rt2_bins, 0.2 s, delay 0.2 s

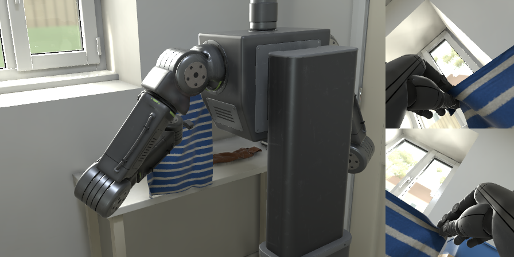R 434 -118 1141, 90 33 -28, 28 4 96, 0, tips 13 38 105, 19 43 106, 3 42 105, -11 38 102, -23 39 91. L 434 118 1141, 95 -11 -28, -28 6 -96, 0, tips 11 -37 105, 19 -43 106, 2 -39 106, -10 -38 102, -24 -40 92. Base. Camera -701 672 1420, 81 -51 -29, -54 -84 -3

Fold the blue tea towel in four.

0 127 128 113 128 135 128 255 128 128 128 128 128 128 128 128 128 128 128 128 128 128 128 127 128 114 130 136 128 255 128 128 128 128 128 128 128 128 128 128 128 128 128 128 128 128 128 128
